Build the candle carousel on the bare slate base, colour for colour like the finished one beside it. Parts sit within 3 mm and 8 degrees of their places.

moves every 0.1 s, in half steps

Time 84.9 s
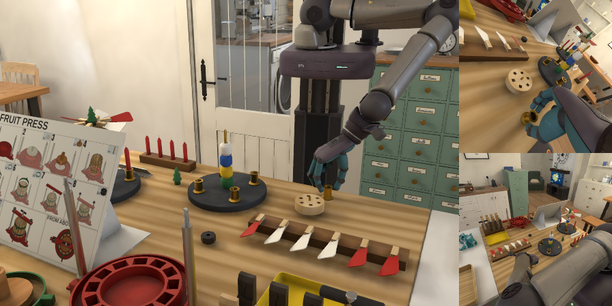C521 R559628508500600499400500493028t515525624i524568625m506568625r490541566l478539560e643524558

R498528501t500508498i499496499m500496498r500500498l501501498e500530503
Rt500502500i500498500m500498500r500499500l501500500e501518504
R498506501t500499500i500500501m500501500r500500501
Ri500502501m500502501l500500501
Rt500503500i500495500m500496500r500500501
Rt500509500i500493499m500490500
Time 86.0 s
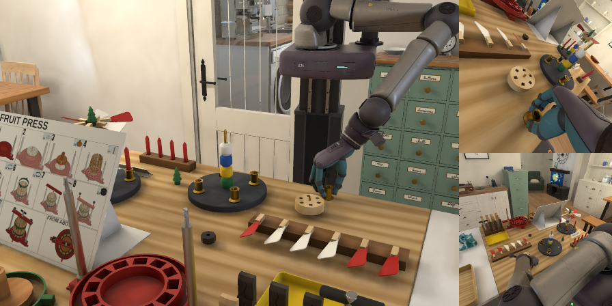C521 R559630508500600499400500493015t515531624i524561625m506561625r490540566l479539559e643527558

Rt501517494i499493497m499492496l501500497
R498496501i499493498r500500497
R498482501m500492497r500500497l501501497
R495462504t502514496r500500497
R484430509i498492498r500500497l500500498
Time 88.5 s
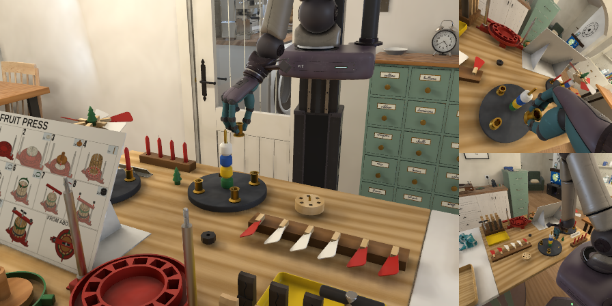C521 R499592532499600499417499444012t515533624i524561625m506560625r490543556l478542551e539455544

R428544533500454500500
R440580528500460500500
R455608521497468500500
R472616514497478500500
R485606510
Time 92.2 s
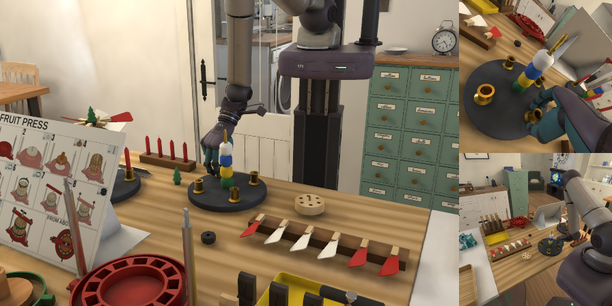C521 R487626537500600499437499422030t515525624i524569625m506570625r490542557l478540552e504490539

R500468503r500499504
R497446505m500499500r500500503l500500503
R491430511500502500500t500502500i500497500m500497500r500500505l500500505
R465420527500510500500t500505500i499498500m500498500l500500503
R440420547500516500500t500502500i500498500m500498500l500500503e510420560
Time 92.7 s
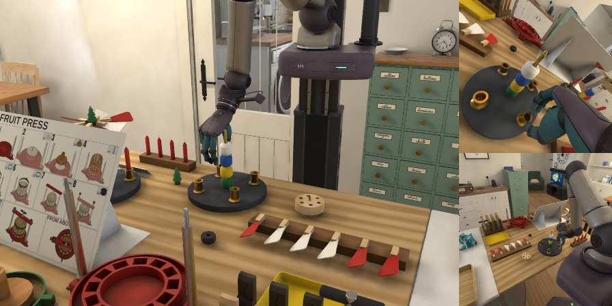C521 R485615539500600499436499423029t515525624i524569625m506570625r490540565l478539559e507479544

R413434565500522500500t500505499i499497499m500497499l501500500
R399452576500526500500t500498500i500501500m501500500l500500501
R391470581502528499500t500504499i500498499m500498499r500500499l500500499
R388482584502528499500t501509498i500496499m500496499r500500497l500500497
R388490584503528500500t501512497i499494499m500494498l501500497
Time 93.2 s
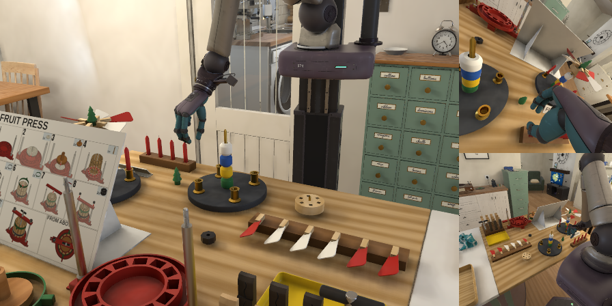C521 R464605553500600499423499436022t515530623i523567624m506567624r490541565l478539558e503470558

R389496586501528502500t501509498r500500497l501501497
R389498586501528502500t499491502i501504501m500504501r500500502l500500502
R389500586500530500500t499488503m500505502r500500502l500500502
R389502583500530500500
R395506580500528500500r500500502l500500502e464530550
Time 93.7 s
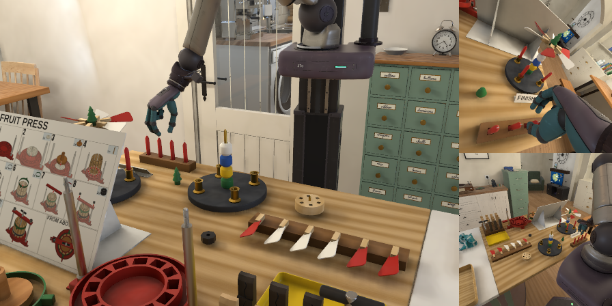C521 R440605571500600500412500453026t515527624i524568625m506568625r490540565l479539558e495473572

R412510566501522502500
R434512552501516502500
R461514531501510502500
R482516516
hold
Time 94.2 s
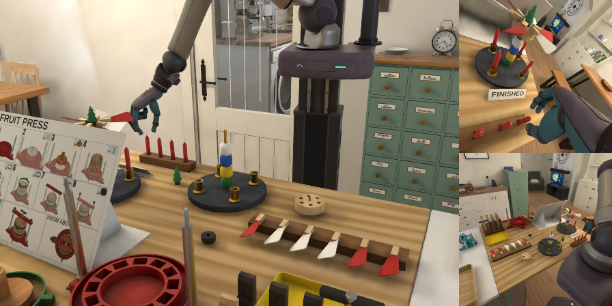C521 R426608581500600500407500464027t515525624i524568625m506568625r490540566l478539560e489479578

hold
hold
hold
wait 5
R504514502
R504530502t500505500i500497500m500495500
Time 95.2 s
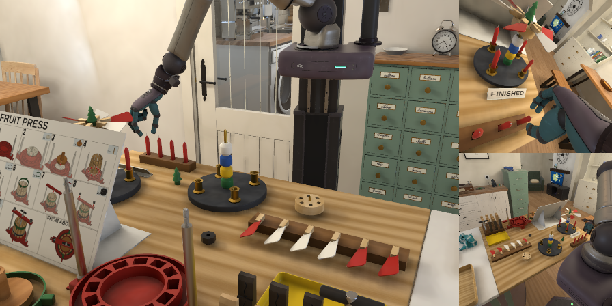C521 R426609581500600500407500464027t515525624i524568625m506568625r490540566l478539560e489480577

R504548502499500498500
R501556502i500496500
R501548502t500502500i500496500
R503536500t500504499i499499500m500498499r500500499l500500499
R503518500t500501500i500498500m500500501r499500500
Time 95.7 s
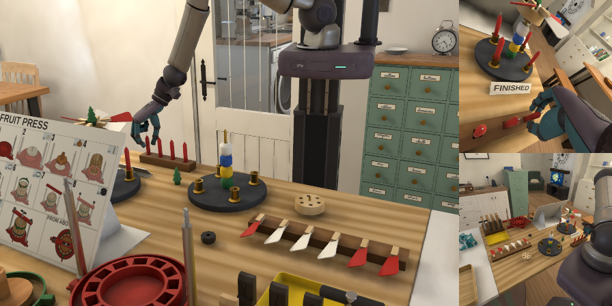C521 R426619581501600500407501464017t515531624i524563625m506563625r490540566l478539560e485489576

Rt500505498i499498499m500497499r500500499
Rt500498500i500501500m500501500r500500501l501500500
Rt500504499i500499500m500498499r500500499
Rt500500501i500498501m500497501r500500501
hold
Rt500501501i500496500m500496500
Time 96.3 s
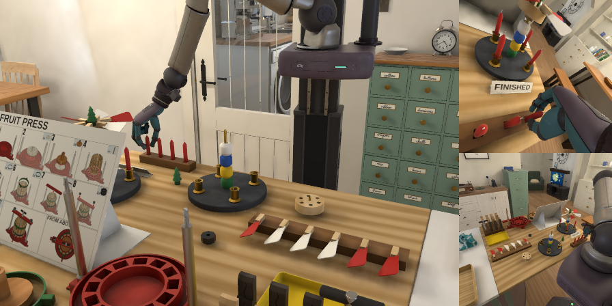C521 R426620581501600500407501464011t515534624i523561625m506559625r490540566l479539559e484490576

Rt500502501i500495500m500495500
Rt500503500i500495500m500495500
Rt500499500i500495500m500500499
Ri500495500m500501499
Ri500495500
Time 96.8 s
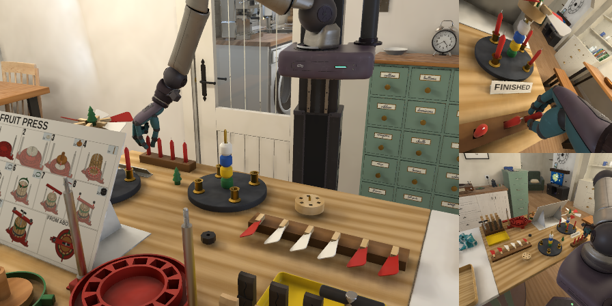C521 R426620581501600500407501464008t515533625i524555626m506557625r490540566l479539559e484490576

Rt500508498i499498499m500496499r500500499
Rt501515496i499497498m500493498r500500497l500500498
Rt501512497i499499498m500495498
R501496502t501511497i499496498m499494498r500500497l501500497
R501488502t501512496i499494498m499492497r500500497
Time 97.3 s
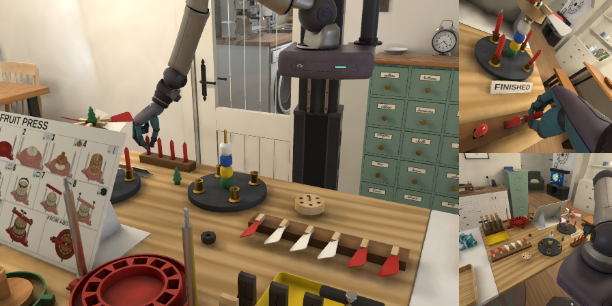C521 R426620581501600500407501464005t515536624i524554625m507557625r490540564l479539557e484490576

R501476502t501513496r500500497l501500498
R503466500m500491496r500500497l500500498
R503456500r500500497l500500498
R501434502l500500498
R503412500r500501497l500501498
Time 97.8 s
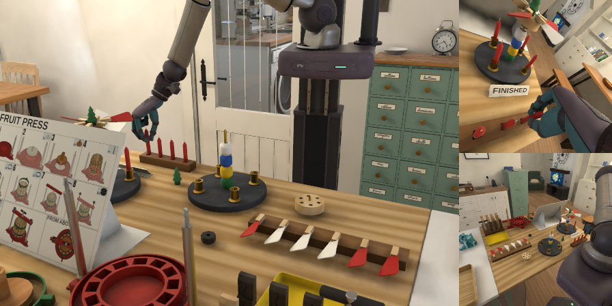C521 R426613581501600500407501464003t515536624i524553625m507556626r490540559l479539554e487483577

R508394493
R517392480500496500500
R536416447500492500500r499501499l500501499
R557450419500486500500
R572482393500482500500
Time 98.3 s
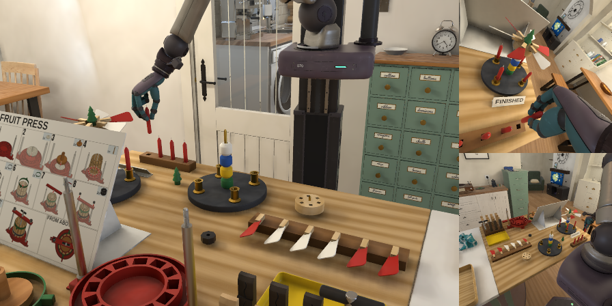C521 R431594574500600500408500461003t515536624i524553625m507556626r490541557l478541552e498467578

R578500385500480500500r500501499l500501499
R579508384498480501500
R582512384498480501500
R581512385498480501500
R581512383500478500500e546504415
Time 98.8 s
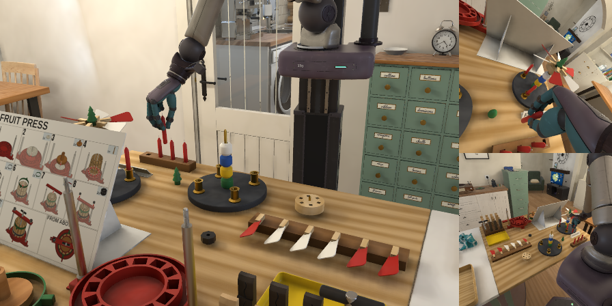C521 R447596550500600499415499448003t515536624i524553625m507556626r490542556l478542551e506465562

R579512384500478500500e548506418
R579512384500478500500
R581512385498480501500
R579512387498480501500
R571512399498482501500
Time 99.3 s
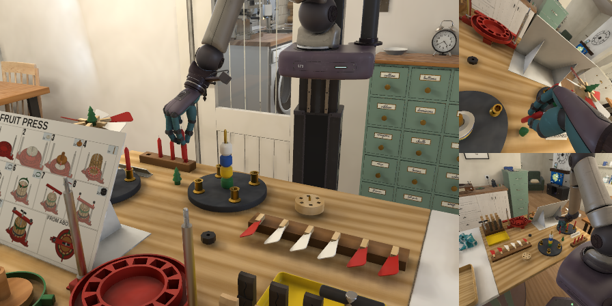C521 R464598525499600499424499435003t515536624i524553625m507556626r490542556l478542551e517466546

R559512415500486500500m499490495r500501499
R540516442500490500500
R525520465
R512524487497496500500
R505522496
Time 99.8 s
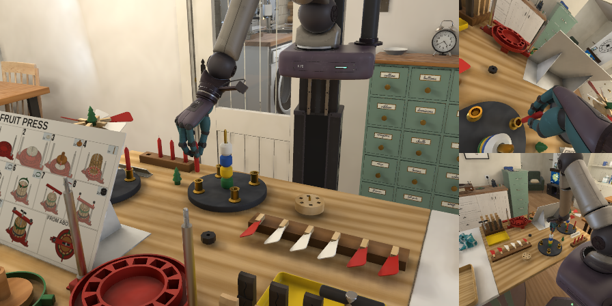C521 R472602512499600499429499430003t516536624i524553625m507556625r490543556l478542551e522469538

R501514502
R501506502500500500500
hold
hold
hold
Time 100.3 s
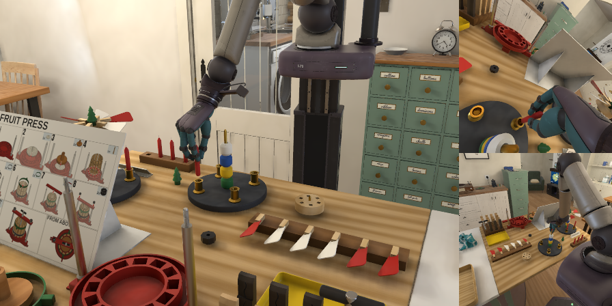C521 R472604512499600499429499430003t516536624i524553625m507556625r490543556l478542551e522471537

hold
hold
R498500501
R497500503
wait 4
R504506502
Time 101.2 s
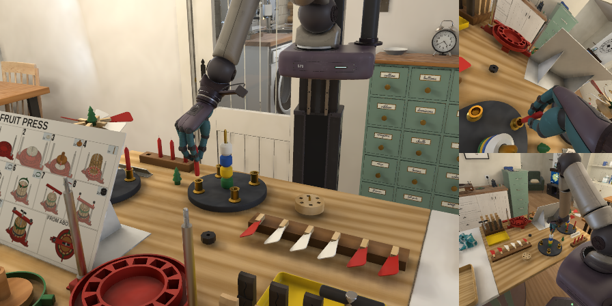C521 R472604512499600499429499430003t516536624i524553625m507556625r490543556l478542551e521471537

R504514502
R504520502
R501520502
R501518502i499497499m499489495
R501518502
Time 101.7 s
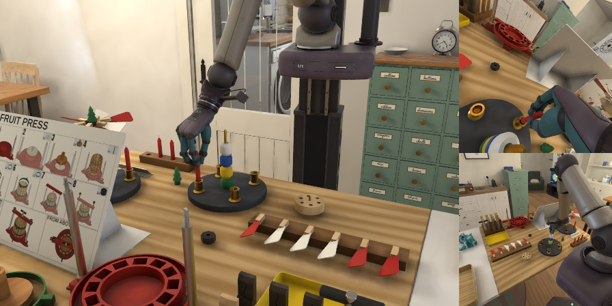C521 R472608512499600499429499429003t516536624i524553625m507556625r490543556l478542551e521475535

R501518502
R501520502
R501520502
R501516502502500499500
R500510500
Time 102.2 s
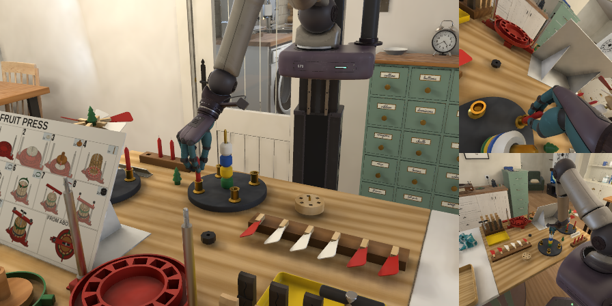C521 R473612512500600499429499430003t516536624i524553625m507556626r490543556l478542551e520478533

hold
hold
hold
Rt500509497i499497499m499492496
Rt500503499i500499500m500497499
Rt500499500i500501500m500501500
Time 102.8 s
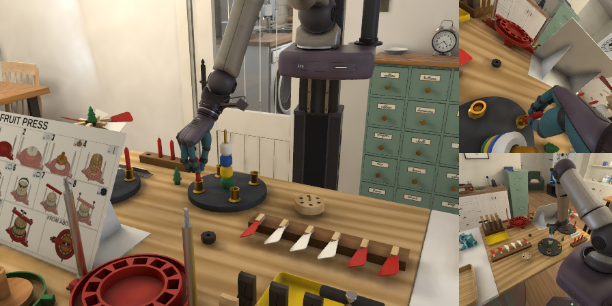C521 R472613512500600499429499430004t516535624i524553625m506556625r490543556l478542551e519479532

R500498503t500497500i500504500m500503500
R500486503t500495500i500506500m500505500
R500468503t499491500i500512500m500510500r500498504l501498503
R501448502t499494500m500508500r500499503l500499503
R500436506t499497500r500498507l501498505
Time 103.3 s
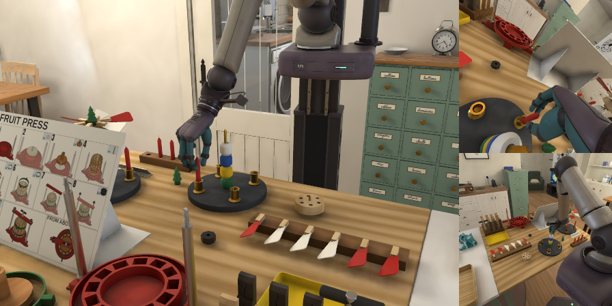C521 R472609512500600499429499429022t515527624i524564625m507565626r490541558l478541553e520475535

R490432525500502500500t500498500i500504500m500503500r500499504l500499503
R475434548500506500500
R456448580500512500500r500500502l500500502e484456558
R443466605500518500500r500500502e470472560
R436484622500520500500
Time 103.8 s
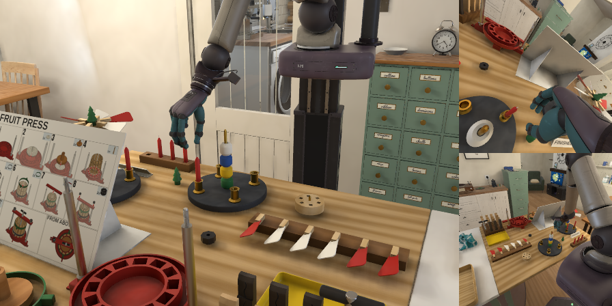C521 R466597523499600499425499434027t515525624i524568625m507568626r490540563l478540557e519465546

R433494627500522500500r500500502l500500502
R431500628500522500500r500500502
R431504628502522499500
R433510627502520499500
R433514627500520500500l501499501
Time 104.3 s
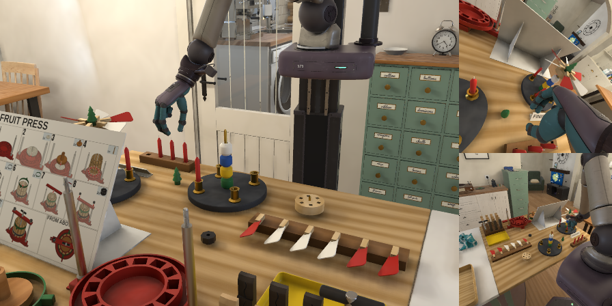C521 R451597550500600500416500446028t515525624i524568625m507568626r490540566l478540559e507465560

R434522626500520500500
R437530620500520500500
R447540601500518500500
R460548577501514502500
R478544545
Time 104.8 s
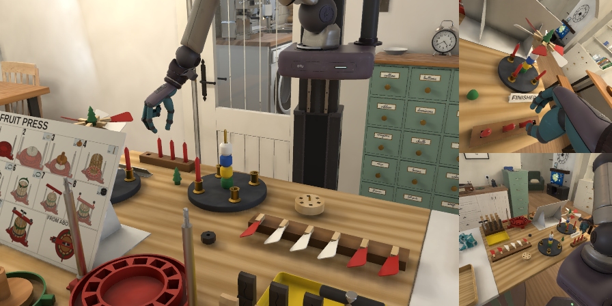C521 R439604573501600500409500458028t515525624i524568625m507568626r490540566l479539560e495473571

R491534521e478536493
Re489520491
R503508500500500500500
hold
hold
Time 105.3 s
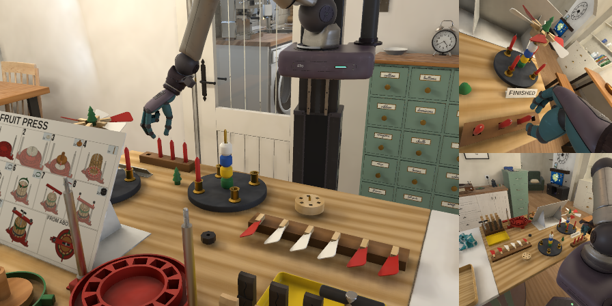C521 R437609575500600500409500459028t515525624i524568625m507568626r490540566l479539560e492477571

hold
hold
hold
R503496500
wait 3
R503508500
R501520502
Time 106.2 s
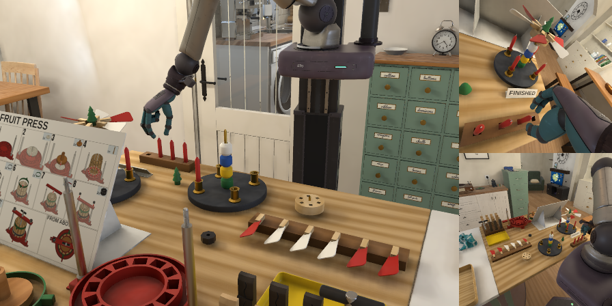C521 R437609575500600500409500459028t515525624i524568625m507568626r490540566l479539560e492477571

R501534502
R500544500t500505500i500495500m500495500
R501546502
R501544502t500505500
R501532502t500505499i499498500m500497499l500500499
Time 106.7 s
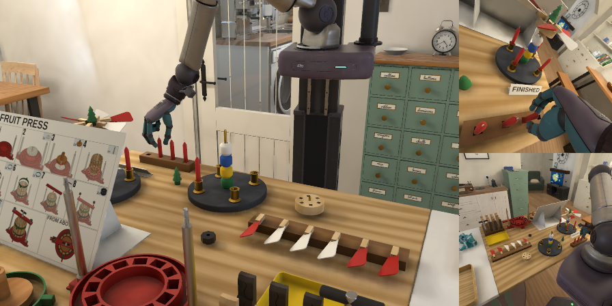C521 R437617575500600500409500459018t515530624i524564625m507564626r490540566l479539560e489485569

R503522500t500500499i499500500m500499500
Rt499500500i500499500
Rt500499500
Rt500500501
Rt500504500i500495500m500494500
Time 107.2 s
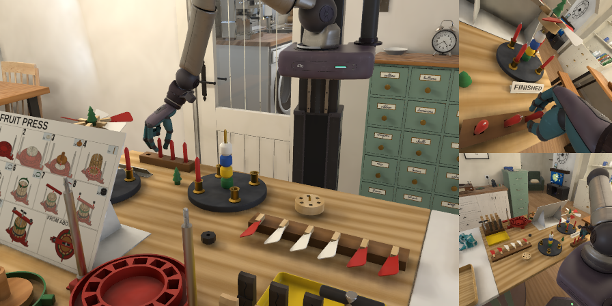C521 R437620575500600500409500459016t515531624i524562625m507562626r490540566l479539559e488488568

hold
Rt500505500i500495500m500494500
Rt500504500i500495500m500494499
Rt500499500i500495500m500499499
Ri500495500
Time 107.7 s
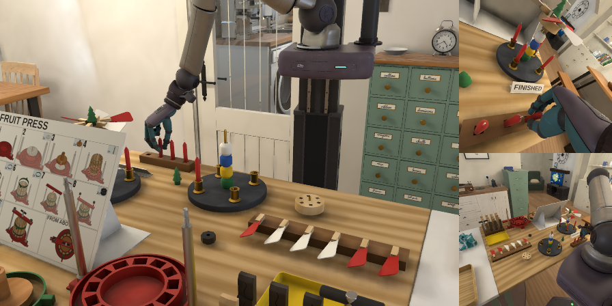C521 R437620575500600500409500459007t515533625i524554626m507557626r490540566l479539559e488488568

Rt500505499i499499500m499496499
Rt501513497i499497498m499493498r500500498l500501499
Rt501518495i498495497m499492497r500500497l501500497
R501490502t501516495i499494497m500492496
R501478502m500491496r500500497l501500497
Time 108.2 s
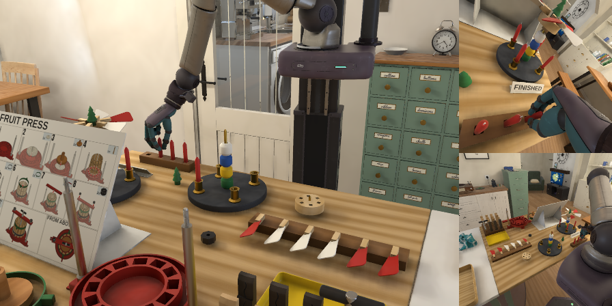C521 R437620575500600500409500459003t516536624i524553625m506556626r490540563l479539557e488488568

R501468502r500500497
R503460500t500514495l500500498
R503452500r500500497l500500498
R503442495500498500500
R511444472500492500500m499490495r500501497l500501498
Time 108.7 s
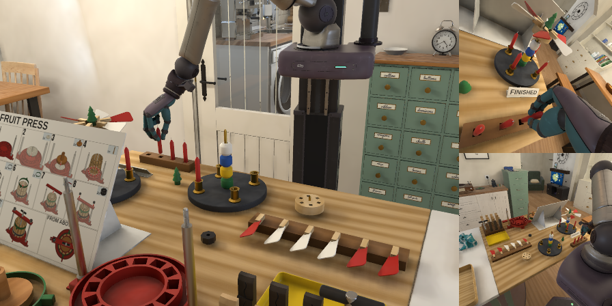C521 R437610574500600500409500459003t516536624i524553625m507557626r491540559l479539554e491480570

R521452442500486500500e534458481
R532466409500476500500e535468464
R542476390500470500500r499501498l500501499e536476453
R558484387498466501500
R573486392498464501500
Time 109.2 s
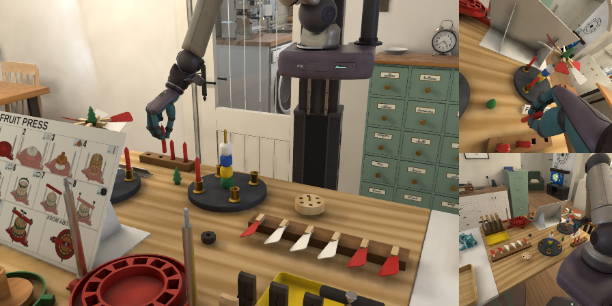C521 R445604555500600500418500443003t516536624i524553625m507556626r490542556l478541552e498473563

R590486406498462501500r500502499l500501499
R604486421498460501500
R616486439497462500500
R623486452497462500500
R626488465499464498500
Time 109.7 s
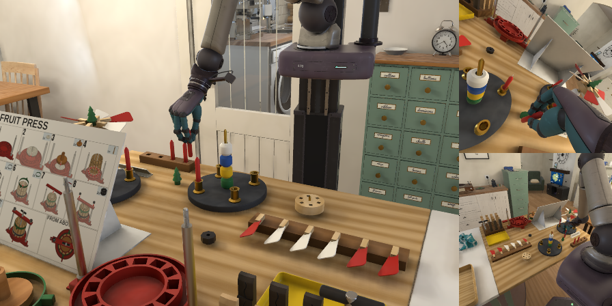C521 R468602540499600499437499422003t516536624i524553625m507556626r490543556l478542551e507467556

R624488475500466500500t500515495
R605490486500472500500t500517494i498494498m499489495
R580494494500480500500t499515495i498495498
R548506498499488498500
R527518501t499514495m499490495
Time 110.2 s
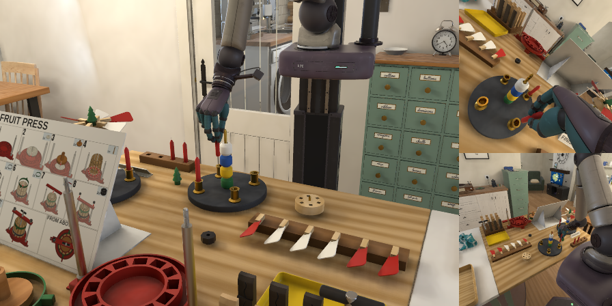C521 R486601537499600499451499413003t515536624i523553625m507556626r490543556l478542551e513464552

R511524501t500514495
R503522503i499496499
R501514502
hold
hold
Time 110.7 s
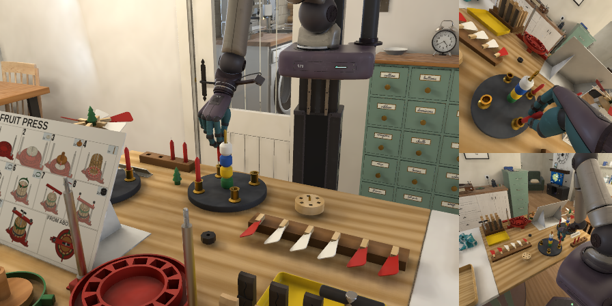C521 R487605537500600499451499413004t515536624i523553625m507556626r490543556l478542551e511468550

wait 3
R500500503
hold
hold
R500506503
R498514501
R498520501
R498518501
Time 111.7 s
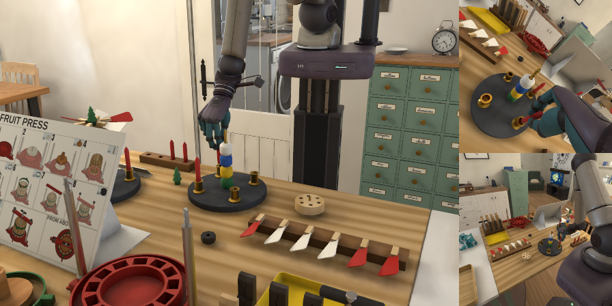C521 R486607537500600499451499413004t515536624i523553625m507556626r490543556l478542551e510470549

R500518503
R501516502
R501520502500500503500
R503520500
R501520502
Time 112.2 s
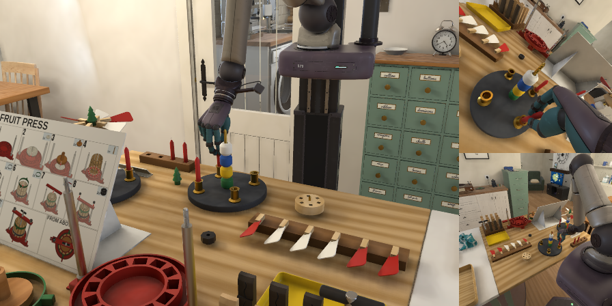C521 R486611537499600499451498413004t515536624i523553625m507556626r490543556l478542551e507474547

R501516502501500502500
R501510502
hold
hold
Rt499516494i499495498m499488494
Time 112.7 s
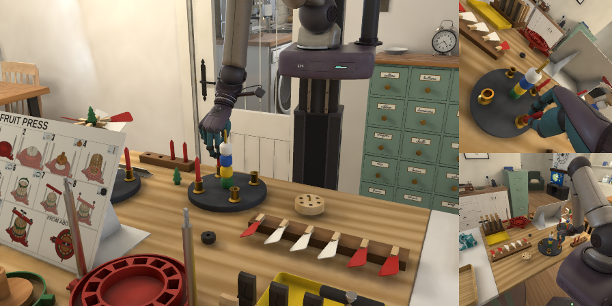C521 R486613537498600499451498413003t515536624i523553625m507556626r490543556l478542551e507477546

Rt499518494i499494498
Rt500520492i499493497m498487493
Rt500510497i499497499m499493497
R501502502500498500500t500499500i500501500m500500501
Rt500497500i500503500m501502500
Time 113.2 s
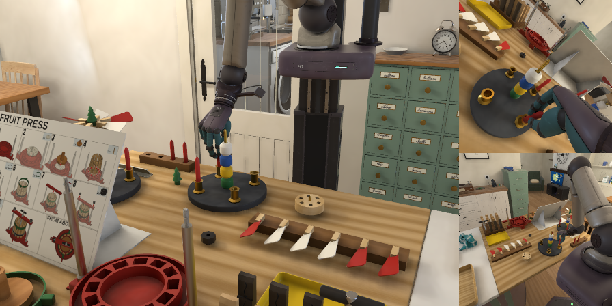C521 R486613537498600499451499413004t515536624i524553625m507557626r490543556l478542551e507477546

Rt500496500i500505500m501504500
R500494503t500492500i500512500m500510499r500499502l500499501
R500478503t500492500i500512500m500510499r500496504l501497503
R501460502t500496500i500508500m499505499r500499505l500499504
R501446502i500502501r500499503l500499503
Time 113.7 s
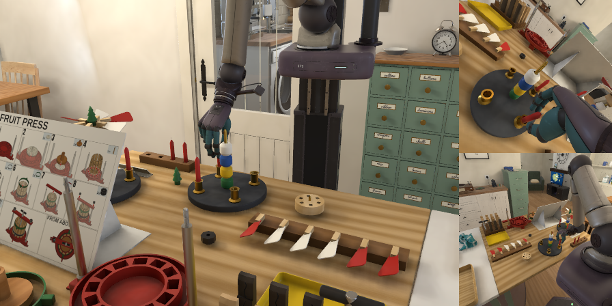C521 R486611537498600499452499412025t515527624i524566625m507567625r490540559l478540553e508474547

R497438505500502500500t500499500i500502501m499501500r500501505l500501504
R486432515500506500500t500498500i500502500m500502500l501499505
R465438533500516500500e527444543
R438452556500528500500r500500502e508462546
R415470573502538499500e488482545
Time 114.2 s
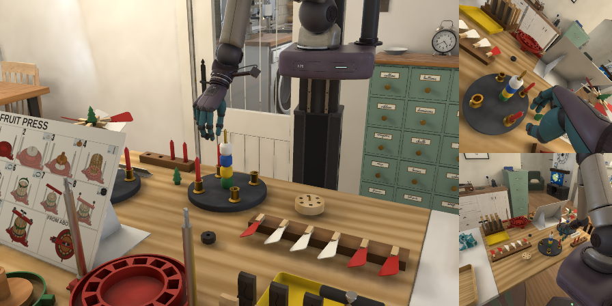C521 R481598541498600499446499416028t515525624i524568625m506568625r490541564l479539559e514462555

R402488582500542497500r500499501e471498543
R399500588500544497500r500499501
R399510588500544500500
R400518586500544500500
R403530584500542500500
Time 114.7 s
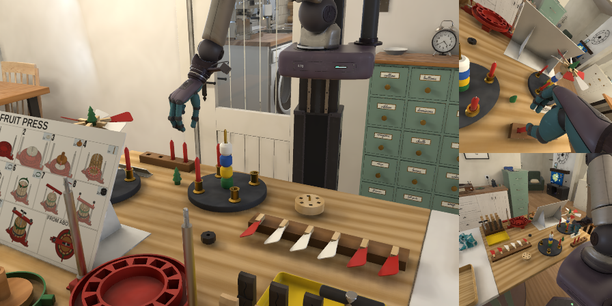C521 R460598559500600500422500437028t515525624i524568625m506569625r490540566l479539559e506464563

R417540572500536500500
R439550555500526500500
R465548533501516502500
R485538516
R497522505
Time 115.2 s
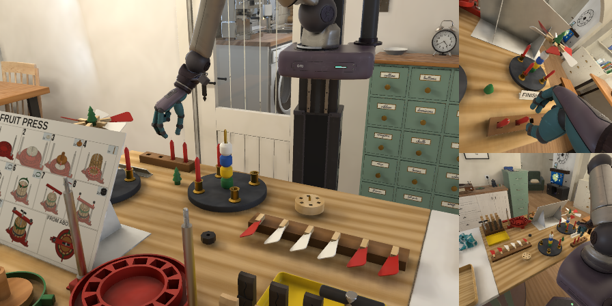C521 R447607569500600500412500453028t515525624i524568625m506569625r490540566l479539559e496474566

R501510502
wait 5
R503498500
hold
hold
R504508499
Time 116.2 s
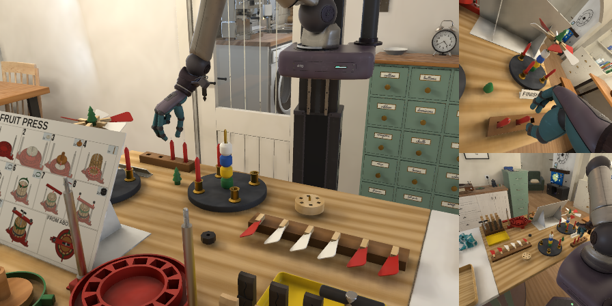C521 R447609569500600500412500453028t515525624i524568625m506569625r490540566l479539559e496476565

R506520500
R507534499499500498500
R506542500t500505500i500496500m500495500
R504544499
R503542500t500505500i500496500m500495500
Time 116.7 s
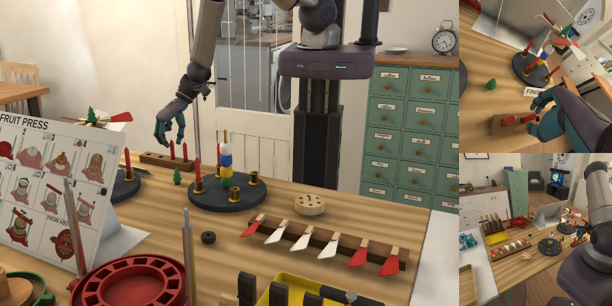C521 R448615569501600500412500453022t515528624i524565625m506565625r490540566l479539559e493482563

R503532500t500503499m500499499
R501522502t501509497i499496499m500496498r500500498l500500498
Rt500503499i500499499m500498499r499500500l500501500
R501504502t500507498i499496499m500496499r500500498l500500499
Rt501510497i499495498m499494498r500500497l501500497
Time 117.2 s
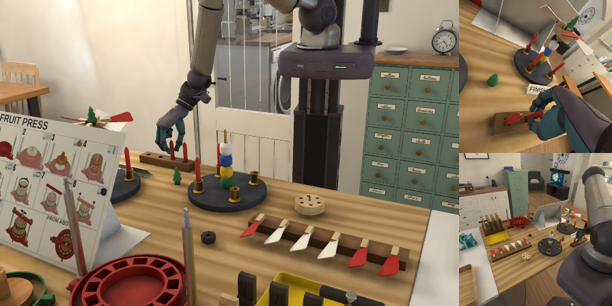C521 R448620569500600500412500453011t516535623i523562624m506561624r490540565l479539559e490486562

Rt499499501i500499501m500498501r500500501l500500501
Rt499492502i501500501m500503501
Rt499497501i501503501m500501500l500500502
Rt501508498i500497499m500496499r500501498l500500498
Rt502517495i499494498m500491497r500500497l501500497
